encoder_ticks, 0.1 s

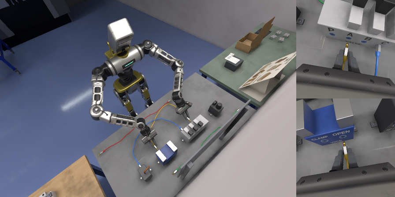R joints 80 37 -103 81 -129 49 64, 614 -207 56, 57 -1 -82, 0 -100 1, 14. L joints 62 26 -75 78 -144 65 57, 615 128 56, 58 0 -82, 0 -100 0, 14. Torso joints 465. Base. Camera 906 -339 1067, -52 29 -81, 62 78 -12
2954,2471,875,2974,576,2609,2778,14,2753,2342,1191,2936,411,2788,2699,14,465,0,0,2048

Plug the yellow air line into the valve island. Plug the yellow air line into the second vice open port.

2953,2470,875,2974,575,2609,2779,0,2753,2344,1191,2937,413,2786,2695,0,465,0,0,2048
